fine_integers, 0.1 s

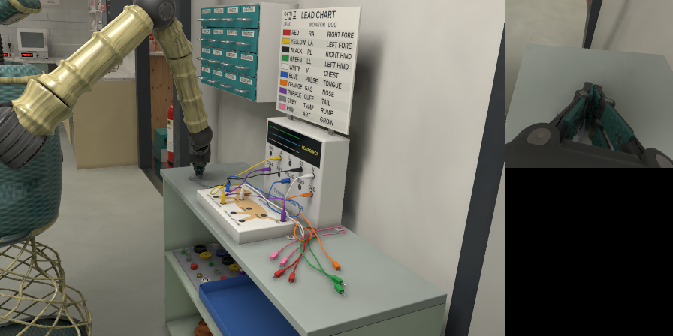R 718 127 792, 24 62 -74, 93 -36 0, 2. Base. Camera 55 -1498 1328, 47 84 -29, 88 -48 4
71798,12676,79243,-21484,-14755,-8209,168,0,0,0

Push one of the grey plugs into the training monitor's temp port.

72876,12101,79323,-22566,-13547,-8623,0,6,0,-1
